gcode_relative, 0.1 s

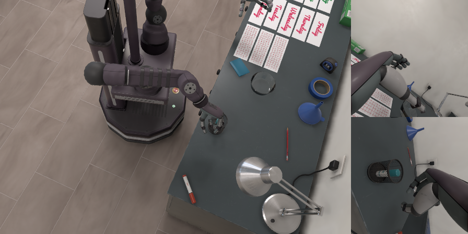R 386 -477 973, 8 -60 -79, 99 14 0, 13, tips 15 21 139, 15 63 141, 7 35 79, -9 32 69, -22 32 62. L 532 88 1099, 26 -97 -1, -92 -24 -29, 114, tips 15 24 137, 21 -109 141, 4 -109 141, -13 -110 136, -28 -111 118. Camera 215 -969 2271, 1 38 -92, 99 11 6

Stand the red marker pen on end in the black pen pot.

T1 G91 G1 X-10.5 Y-19.0 Z-5.2 A0.7 B0.6 C1.7 S13.4
T2 G91 G1 X-0.2 Y-0.3 Z0.1
